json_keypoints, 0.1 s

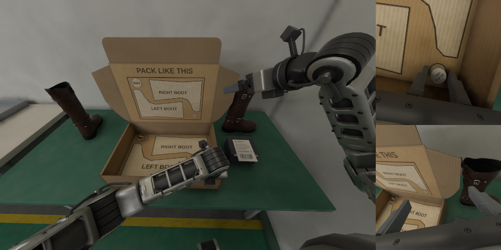R 455 -267 349, 82 14 -56, 17 -99 0, 110. L 338 -135 33, 25 -5 -97, -22 -97 0, 37. Base. Head -12 42. Camera 122 -17 525, 73 -15 -67, -21 -98 0
{"right": {"points": [356.6, -284.3, 416.5, 443.4, -203.1, 349.5, 465.7, -331.2, 349.2]}, "left": {"points": [307.6, -128.7, 149.0, 331.3, -162.7, 32.9, 344.0, -107.4, 33.1]}, "base": [0.0, 0.0, 0.000], "head": [-0.209, 0.733]}

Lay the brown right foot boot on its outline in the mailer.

{"right": {"points": [358.0, -289.0, 413.4, 445.0, -210.0, 345.9, 467.1, -334.1, 346.8]}, "left": {"points": [307.6, -128.6, 156.0, 330.7, -165.2, 39.9, 344.5, -104.9, 40.1]}}
